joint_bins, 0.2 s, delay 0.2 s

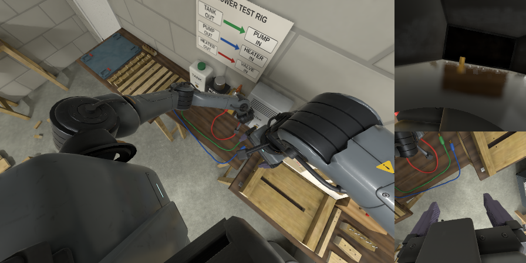R joints 118 9 -103 108 -74 24 -171, 391 11 420, 0 0 -100, 0 -100 0, 94. L joints 48 21 -65 59 -48 -49 115, 619 187 66, 36 13 -92, 32 -95 -1, 19. Torso joints 726. Base. Camera 187 44 870, 16 27 -95, 85 -52 0

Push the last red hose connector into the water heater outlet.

128 128 128 128 128 128 128 255 128 128 128 128 128 128 128 28 128 128 128 128
